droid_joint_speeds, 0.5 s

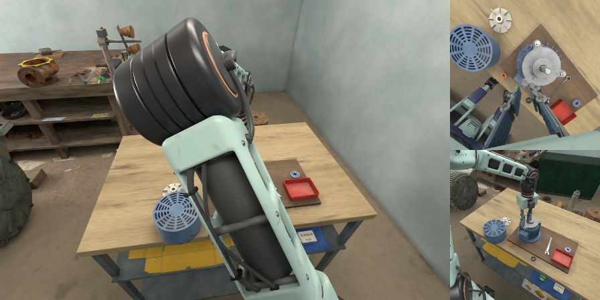R joints -48 35 -60 101 32 64 95, 506 36 217, -1 -1 -100, 89 -45 0, 24. Torso joints 384. Base. Head -7 40. Camera 5 126 709, 76 -9 -65, -11 -99 0

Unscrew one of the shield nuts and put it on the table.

[-0.01, 0.06, -0.02, 0.01, 0.06, -0.02, 0.01, 0.83, 0.000, 0.000, 0.000, 0.000, 0.00, 0.00]
